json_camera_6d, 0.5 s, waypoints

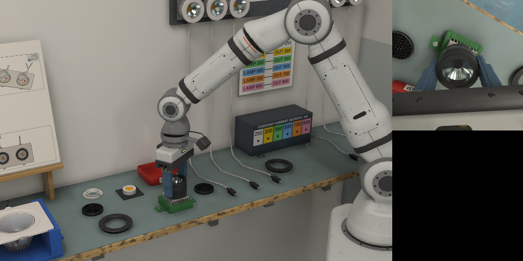R -53 145 1403, 0 93 38, -49 33 -81, 57. Camera 724, 0 -92 -38
{"arm": {"position": [-0.053, 0.145, 1.403], "rotation": [0.870, 0.190, -0.455, -0.493, 0.329, -0.805], "gripper": 0.057}}

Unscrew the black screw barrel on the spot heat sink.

{"arm": {"position": [-0.052, 0.145, 1.403], "rotation": [0.776, -0.241, 0.584, 0.631, 0.298, -0.716], "gripper": 0.047}}
